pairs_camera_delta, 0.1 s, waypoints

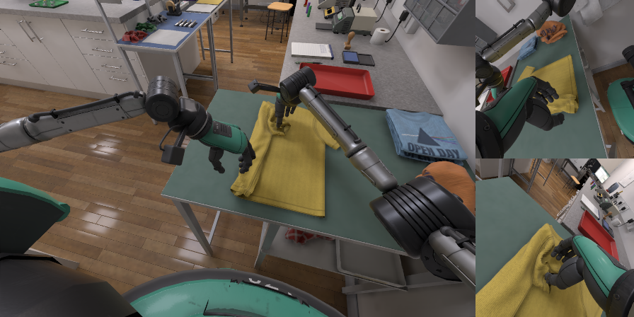R 142 -137 660, 2 61 79, 15 -78 60, 38, tips 15 20 125, 21 73 126, 4 73 125, -13 74 121, -28 76 109. L -14 24 463, 1 61 79, -99 9 -5, 34, tips 15 -22 124, 21 -71 125, 4 -72 126, -12 -72 122, -28 -73 109. Base. Head 15 50. Camera 1383, -1 -61 -79

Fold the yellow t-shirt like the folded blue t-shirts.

R: position x=+1 y=+9 z=+12 rotation rx=-0.1 ry=-1.2 rz=+1.0 grip=+1 thumb thumb_x=+0 thumb_y=+0 thumb_z=+0 index index_x=+0 index_y=+0 index_z=+0 middle middle_x=-1 middle_y=+1 middle_z=+0 ring ring_x=+0 ring_y=+0 ring_z=+0 little little_x=+0 little_y=-1 little_z=+0 | L: position x=+0 y=+0 z=+0 grip=+1 thumb thumb_x=+0 thumb_y=+0 thumb_z=+0 middle middle_x=+0 middle_y=+0 middle_z=+0 ring ring_x=+0 ring_y=+0 ring_z=+0 little little_x=+0 little_y=+0 little_z=+0 | base forward=+0 left=+0 turn_left=+0.0 | head pan=-0.4 tilt=+0.0
